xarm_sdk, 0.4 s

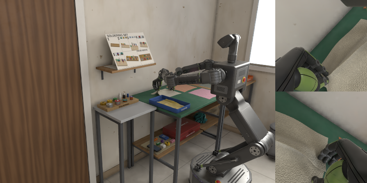R 650 -96 20, -13 2 -99, 97 -21 -13, 40, tips 14 19 124, 21 74 126, 4 74 126, -13 75 121, -27 77 109. L 668 102 62, 2 1 -100, -97 23 -2, 0, tips 17 -37 125, 23 -50 126, 4 -46 125, -12 -47 122, -28 -49 109. Base. Camera -685 1677 711, 69 -66 -31, -69 -72 0
right.set_servo_cartesian([649.9, -95.6, 20.4, -172.6, 0.5, 78.1])
right.set_gripper_position(352)
right.move_thumb(14.4, 19.3, 124.2)
right.move_index(20.9, 74.2, 125.5)
right.move_middle(3.8, 74.0, 125.7)
right.move_ring(-12.6, 75.1, 121.2)
right.move_little(-27.4, 77.4, 109.2)
left.set_servo_cartesian([668.2, 102.1, 61.8, -178.8, 0.7, -103.3])
left.set_gripper_position(0)
left.move_thumb(16.8, -37.0, 124.9)
left.move_index(22.7, -50.3, 125.6)
left.move_middle(4.4, -46.2, 124.8)
left.move_ring(-12.2, -47.3, 122.1)
left.move_little(-28.0, -49.4, 109.3)
base.move(0.0, 0.0, 0.0)

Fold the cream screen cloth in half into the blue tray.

right.set_servo_cartesian([651.2, -96.1, 16.3, -172.6, 0.5, 78.1])
right.move_thumb(14.4, 19.7, 124.8)
right.move_index(20.7, 74.9, 126.0)
right.move_middle(3.9, 74.1, 125.7)
right.move_ring(-12.6, 75.3, 121.3)
right.move_little(-27.8, 77.4, 109.2)
left.set_servo_cartesian([668.2, 101.9, 61.9, -178.8, 0.7, -103.4])
left.move_thumb(17.3, -55.5, 117.4)
left.move_index(20.2, -38.7, 120.8)
left.move_middle(4.7, -42.0, 122.4)
left.move_ring(-12.2, -48.1, 122.0)
left.move_little(-27.9, -49.4, 109.3)
